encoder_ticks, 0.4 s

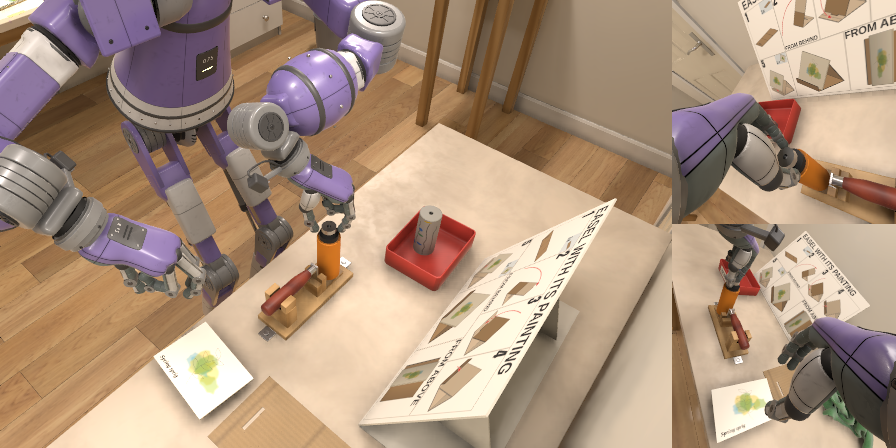R joints 34 67 9 105 90 -82 -30, 439 -370 222, 0 0 -100, 72 70 0, 51, tips 15 14 124, 24 80 125, 7 80 125, -10 40 66. L joints 103 -5 -93 85 53 -113 130, 474 -87 148, 0 -1 -100, -70 -71 1, 18, tips 15 -24 125, 15 -69 126, 6 -44 74, -10 -40 66. Torso joints 453. Base. Camera 887 -520 803, -46 50 -74, 72 69 2
2434,2805,2150,3248,3075,1111,1710,51,15,14,124,24,80,125,7,80,125,-10,40,66,3221,1994,995,3010,2649,766,3533,18,15,-24,125,15,-69,126,6,-44,74,-10,-40,66,453,0,0,2048

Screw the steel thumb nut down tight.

2434,2805,2151,3248,3076,1111,1710,50,15,14,124,24,80,125,6,80,125,-10,40,65,3259,1912,955,2840,2806,731,3737,7,15,-31,125,16,-60,126,6,-44,75,-10,-41,65,453,0,0,2048
